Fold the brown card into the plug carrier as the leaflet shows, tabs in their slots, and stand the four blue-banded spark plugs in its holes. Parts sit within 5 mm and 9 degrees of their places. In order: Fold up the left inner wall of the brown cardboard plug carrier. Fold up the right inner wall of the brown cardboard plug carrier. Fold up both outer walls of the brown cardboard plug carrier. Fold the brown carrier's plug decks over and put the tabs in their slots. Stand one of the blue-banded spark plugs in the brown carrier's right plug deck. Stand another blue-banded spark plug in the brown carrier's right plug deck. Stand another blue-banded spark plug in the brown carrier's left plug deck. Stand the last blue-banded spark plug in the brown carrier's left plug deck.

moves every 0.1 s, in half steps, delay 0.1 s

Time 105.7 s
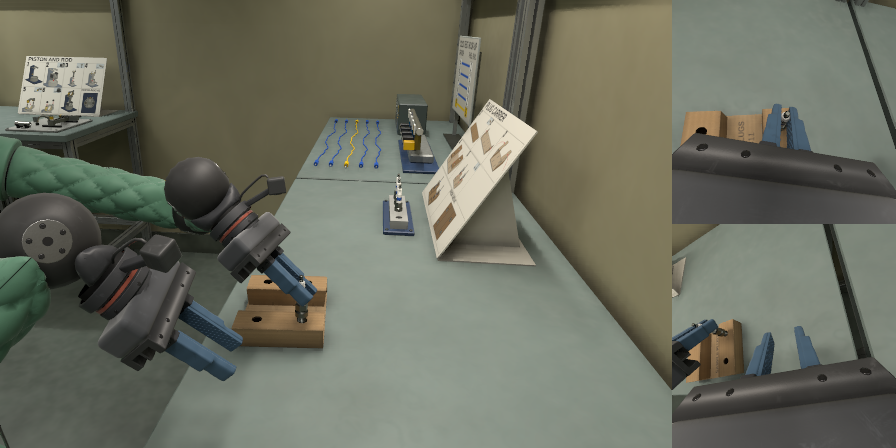C522 R473584361571569513498521402030e356614284 L493589401572566479472500404009e417601523

hold
hold
hold
L498498502500500498521
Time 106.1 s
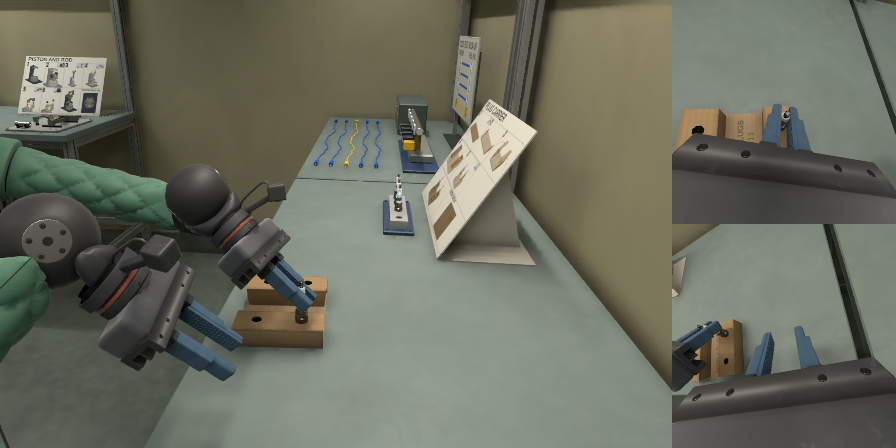C522 R473584361571569513498521402030e356614284 L493591401572566479472499404009e417602523

hold
L498498502500500500500
hold
L500496502
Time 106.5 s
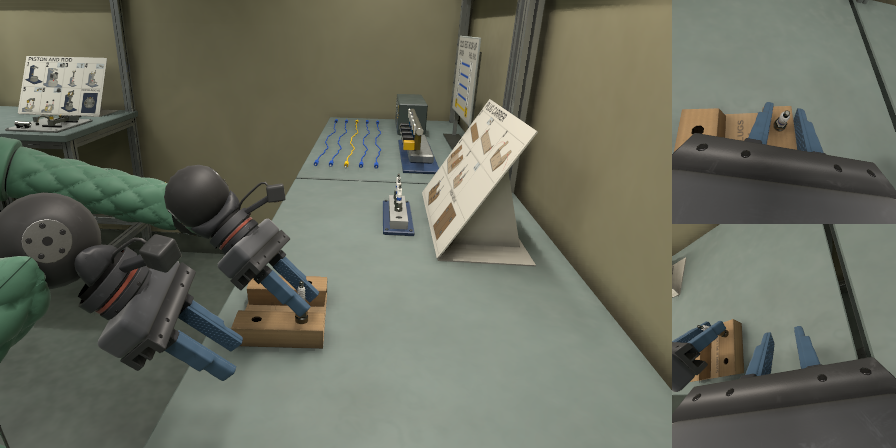C522 R473584361571569513498521402030e356614284 L493591401572566479472500404030e417602524

hold
L494480504
L486454505
L485432517500498500500
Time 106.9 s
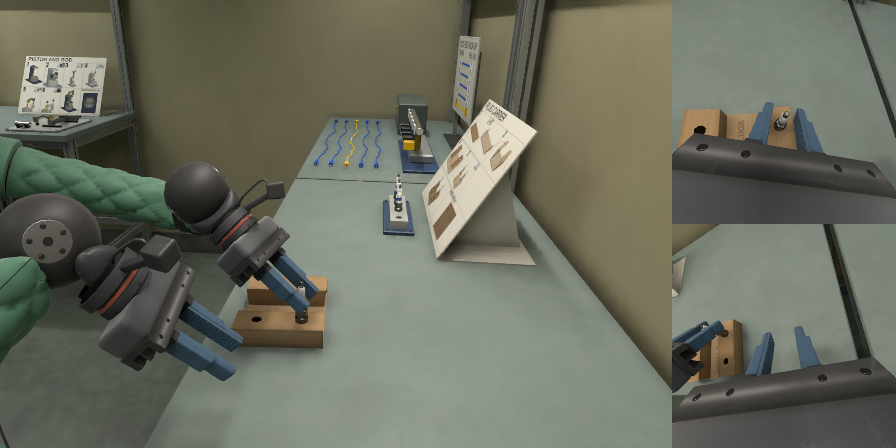C522 R473584361571569513498521402030e356614284 L492589401572566479472500404030e417601524

L492422538500496500500
L507438566500494500500
L524470589500492500500
L535494604500492500500
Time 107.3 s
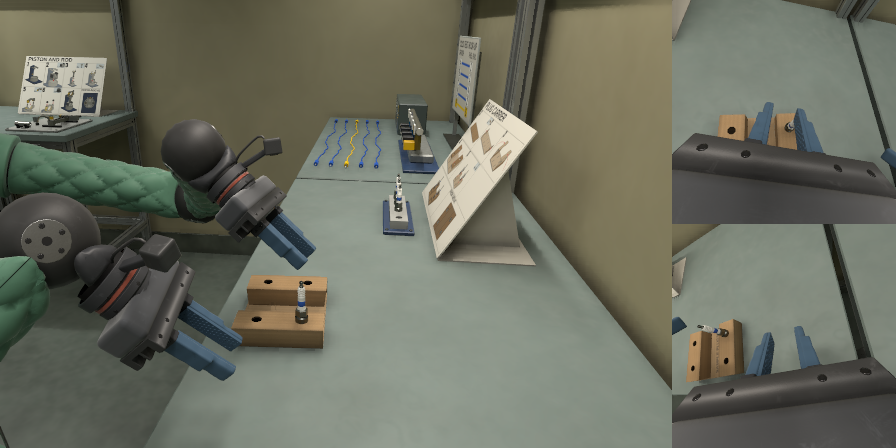C522 R473584361571569513498521402030e356614284 L492576411573566481476500403030e418595527

L537502604500492500500
L537502604500490500500
L537500604500490500500
L535500602500490500500
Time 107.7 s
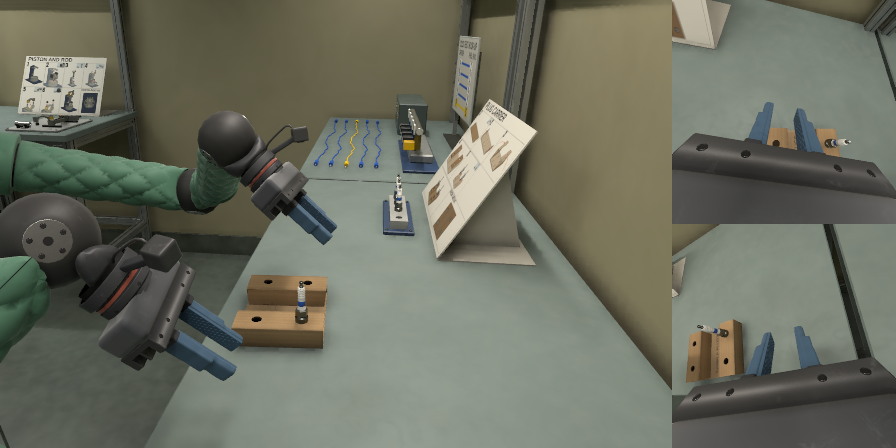C522 R473584361571569513498521402030e355614284 L501577432574566486482500402030e414595542

L537502604500490500500
L537502604500490500500
L537502604500490500500e476494551
L537500604500490500500
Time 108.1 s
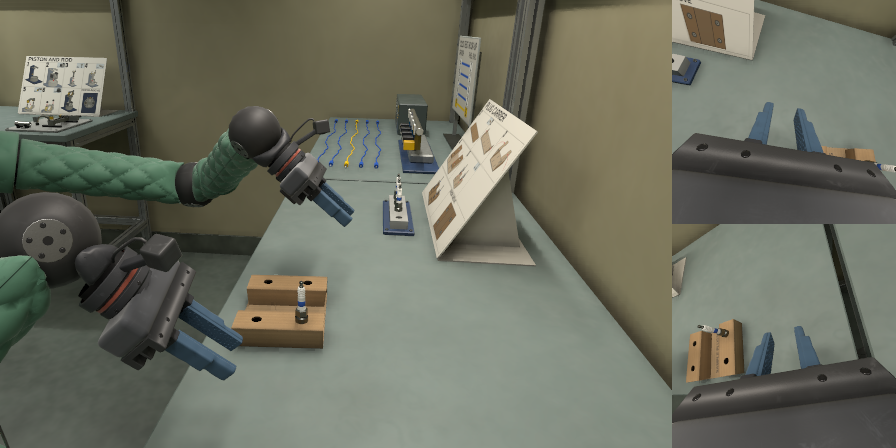C522 R473584361571569513498521402030e355614284 L509578454575566491489500401030e409594554

L537500602500490498500
L537502602500490498500
L537500604500490500500
L535500602500492500500
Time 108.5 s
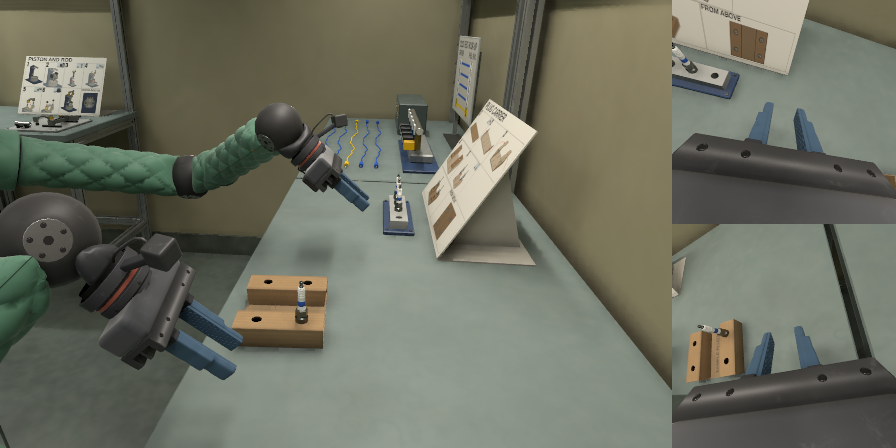C522 R473584361571569513498521402030e355614284 L517578476575566497496500400030e403593565

L535502600500492500500
L535502602500490500500
L535500600500490500500
L537500602502490498500
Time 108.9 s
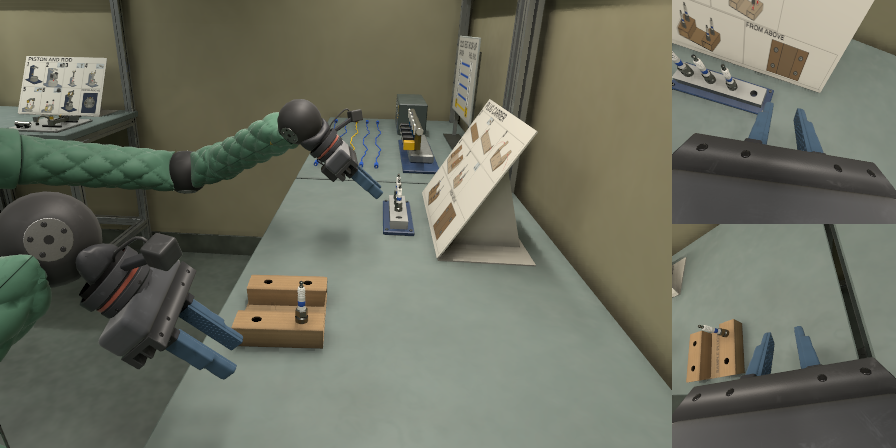C522 R473584361571569513498521402030e355614284 L526580497575566501502499400030e398592573

L535500598502492498500
L530498587500492500500
L523496569500494500500
L514496543500496500500
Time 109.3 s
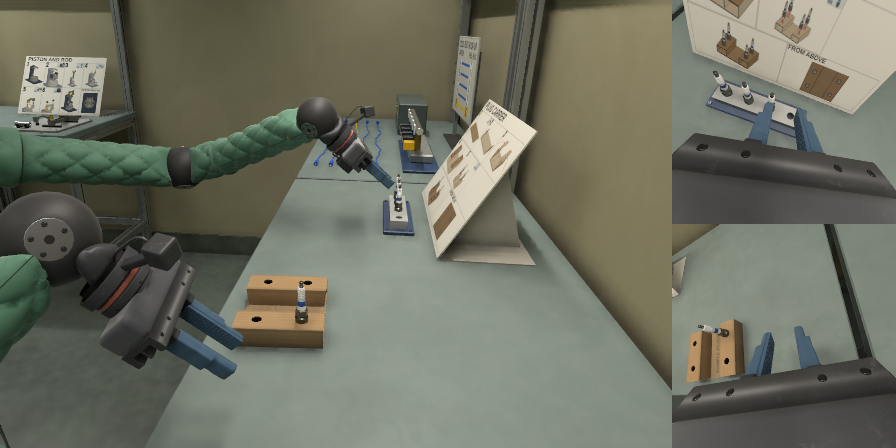C522 R473584362571569513498520402030e355614284 L533580516575566506508500400030e394590578

hold
hold
hold
hold
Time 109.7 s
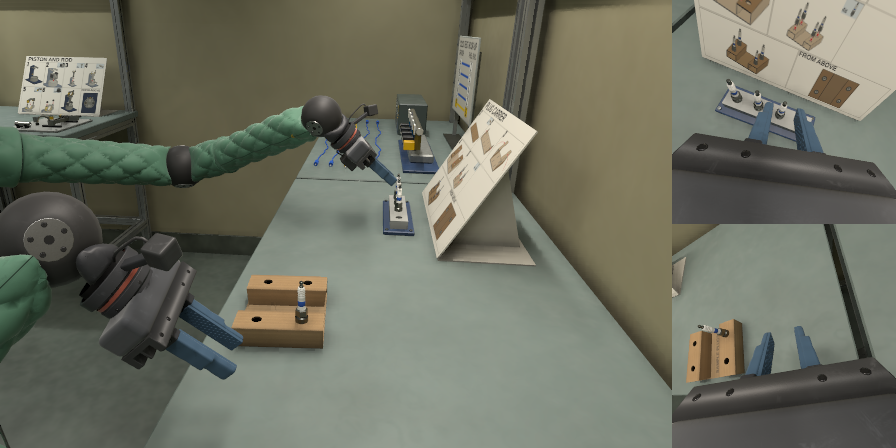C522 R473584361571569513498520402030e355614284 L535580520575566507509500400030e394590579

hold
L498496496
hold
L496494496
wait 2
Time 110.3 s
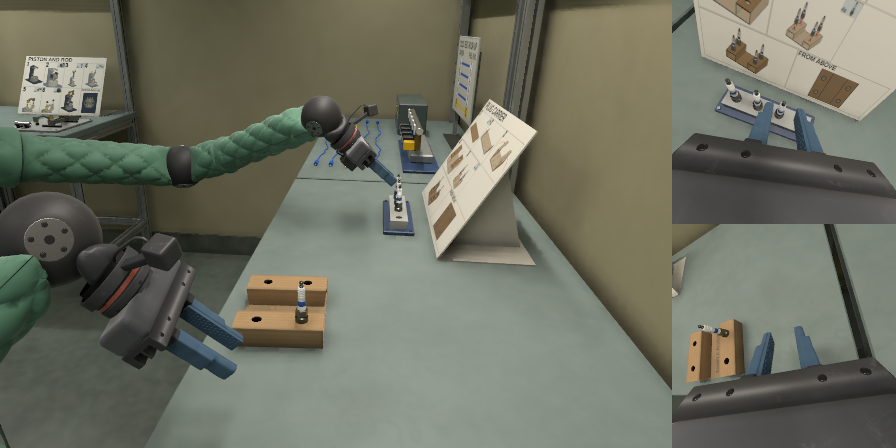C522 R474584362571569513498520402030e355614284 L534580520575566507509500400030e394590579

L510514500
L520530501
L526540501
L526534501
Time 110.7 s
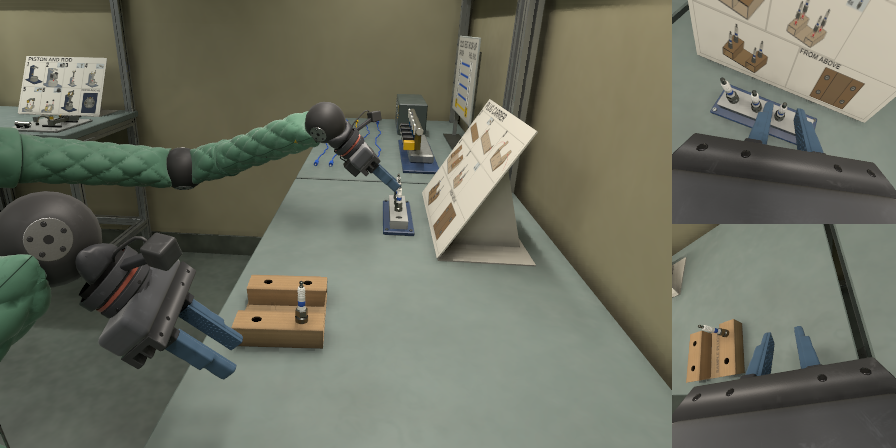C522 R473584361571569513498520402030e355614284 L537585520575566507509500400030e394591578

L522530501
L516522501
L508514500
hold
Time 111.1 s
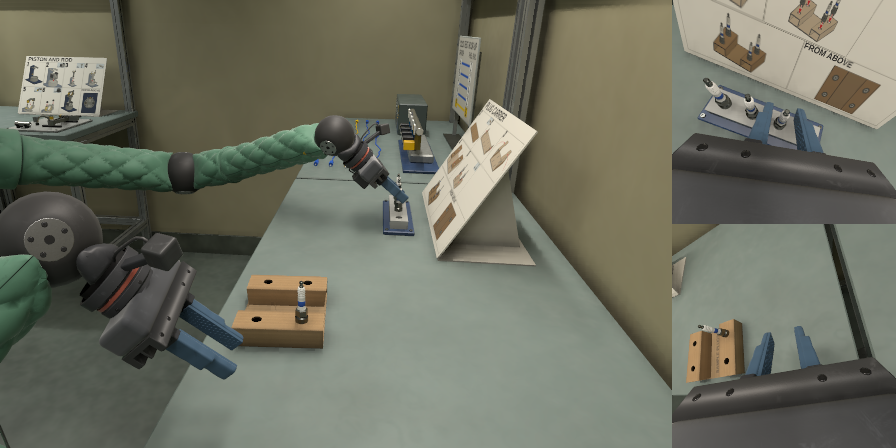C522 R473584362571569513498520402030e355614284 L542591521575566507509500400030e395593576

L498496498
L498494498500500498470
hold
hold
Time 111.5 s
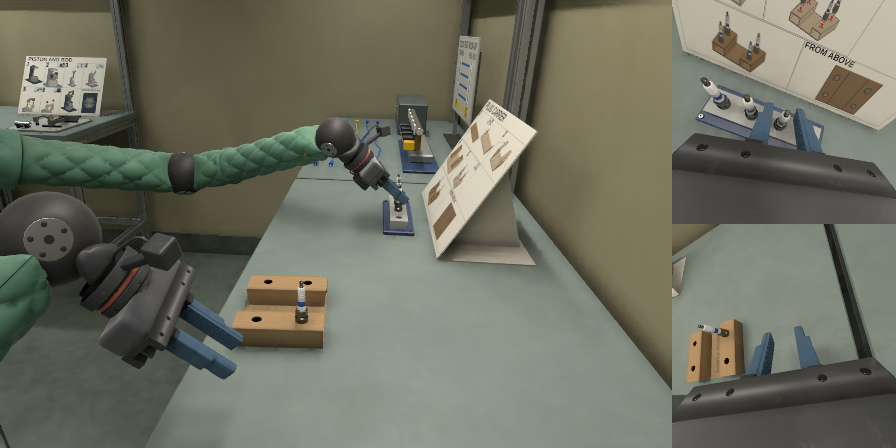C522 R473584361571569513498520402030e355614284 L542592521575566507509500400018e396594575

hold
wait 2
L498476498
L496454496
L489436483
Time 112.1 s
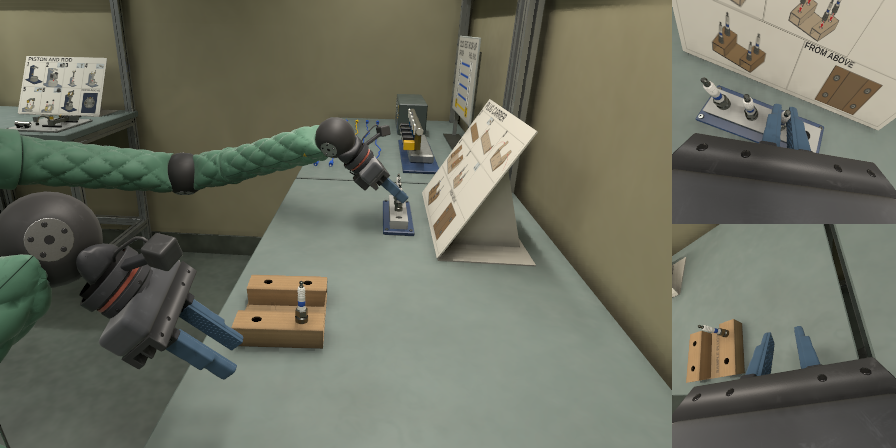C522 R474584362571569513498520402030e355614284 L542591521575566507509500400009e396593575

L480434467500504500500
L467450438500506500500
L454474416500508500500
L447488401500508500500
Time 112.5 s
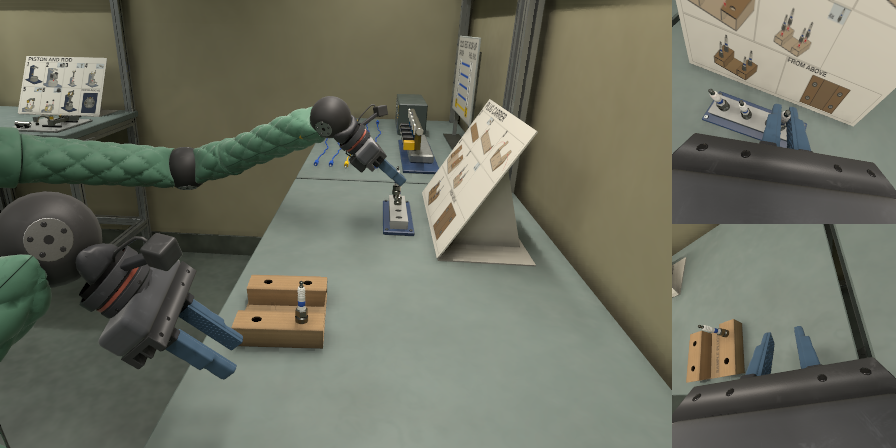C522 R473584361571569513498520402030e355614284 L539579514575566505507499400009e398589574

L445492399500508500500
L443494397500510500500e517508473
L443494397500510500500
L443494401500510502500
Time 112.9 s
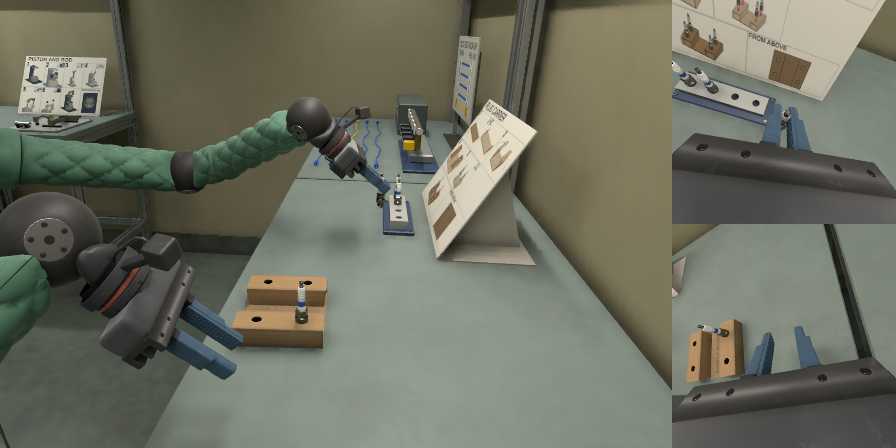C522 R474584361571569513498520402030e355614284 L527578493576565501501500400009e399591571

L445494401500510502500
L445496399500510500500
L445496397500510500500
L445498399500510500500
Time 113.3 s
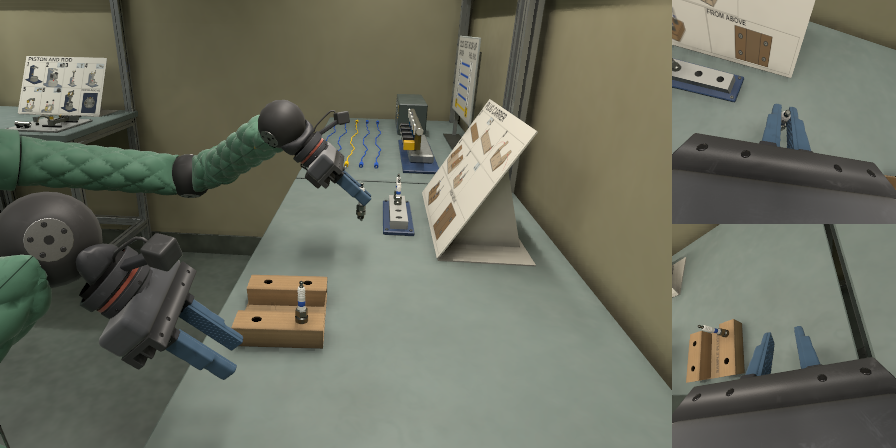C522 R473584361571569513498521402030e355614284 L516578473575566495494500400009e403593565

L443496399500510500500
L443498401500510500500
L445498401500510500500
L445500399500510500500
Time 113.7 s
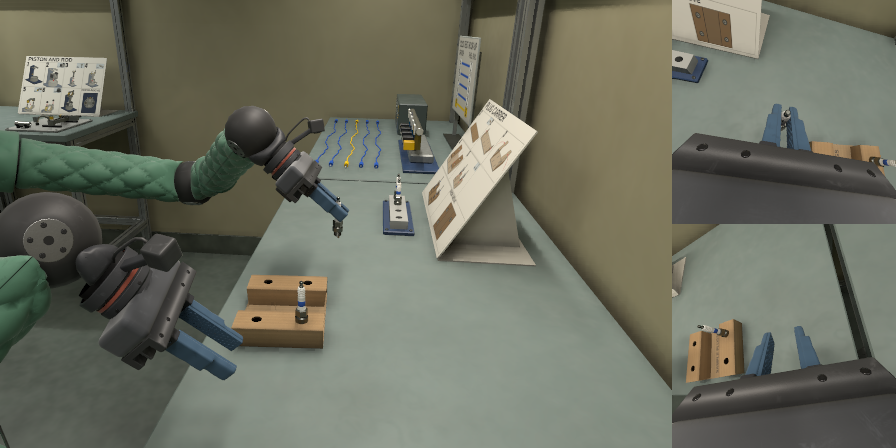C522 R473584361571569513498521402030e355614284 L504578452575566490487500401009e407595557

L445500401500510500500
L443498401500510500500
L444498403500508500500
L443500401500510500500
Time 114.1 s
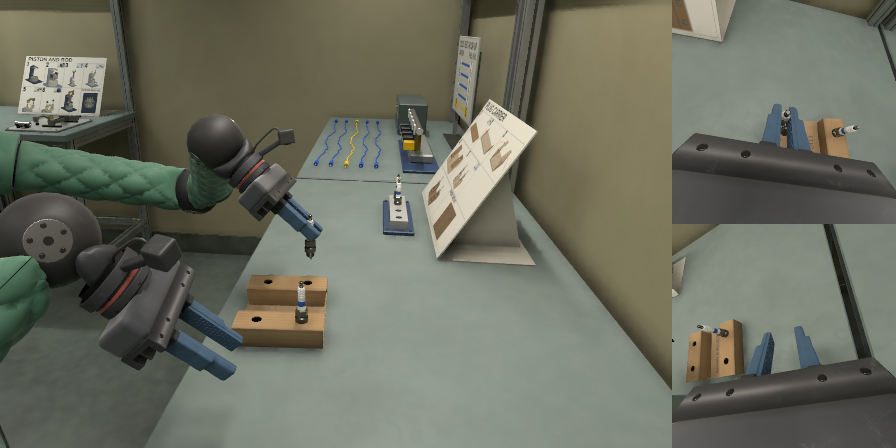C522 R473584361571569513498521402030e355614284 L493578431574566485480500402009e412597545

L445502401500510500500e521506435
L446508405498510500500
L448514411498508500500
L461526436500506502500
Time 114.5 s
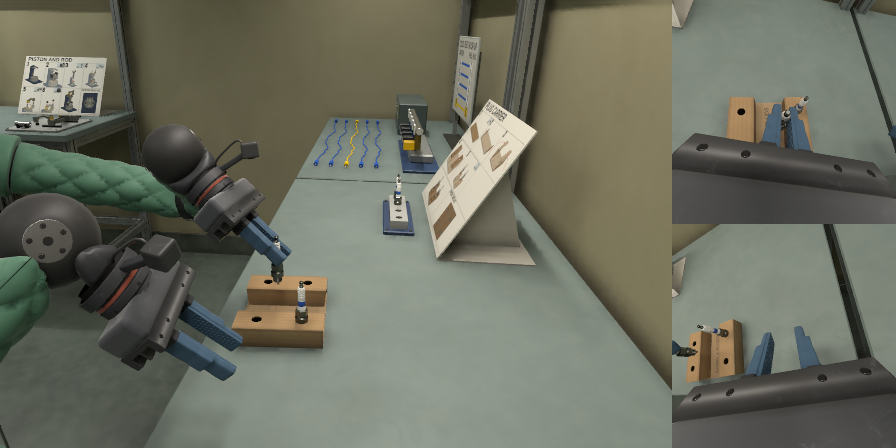C522 R473584361571569513498521402030e355614284 L481579410573565480473500404009e416597532

L478532465500504500500
L492522490
hold
hold
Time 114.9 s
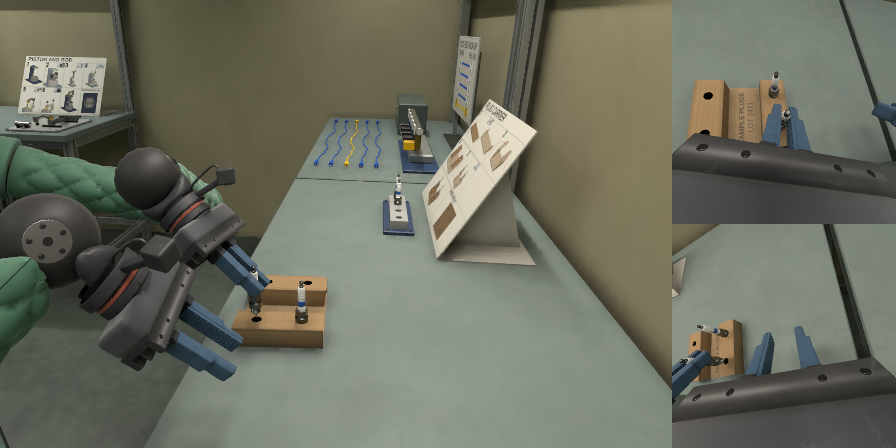C522 R473584361571569513498521402030e356614284 L476586401572565478471500404009e417601526

hold
hold
L498498502
L498498504
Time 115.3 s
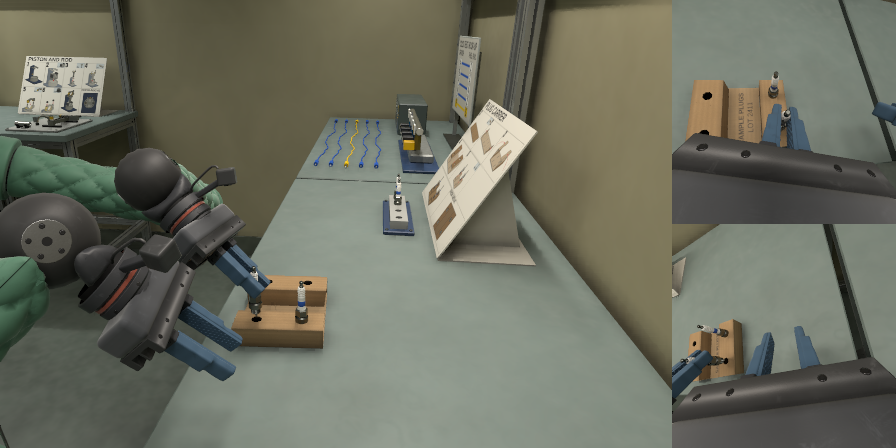C522 R473584361571569513498521402030e355614284 L476585401572566478470500404009e417601526

L500498506
L500498506
hold
hold
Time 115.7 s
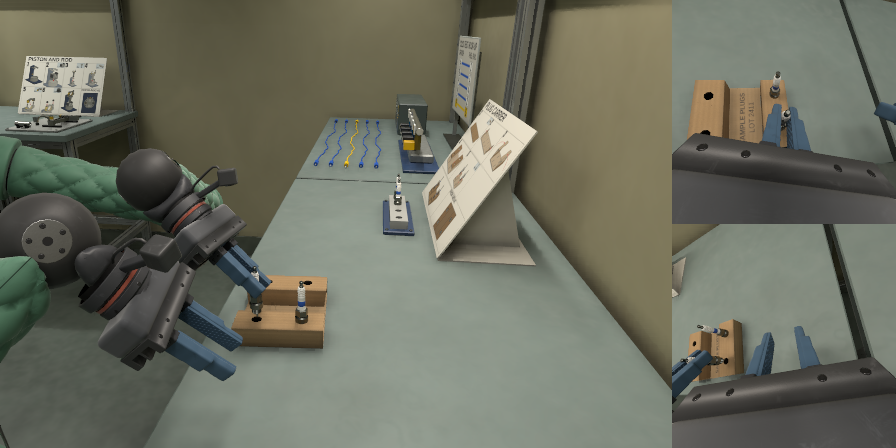C522 R473584361571569513498521402030e355614284 L476586401572566478471500404009e417601526

L498504502
L498512502
L498516502
L498514502
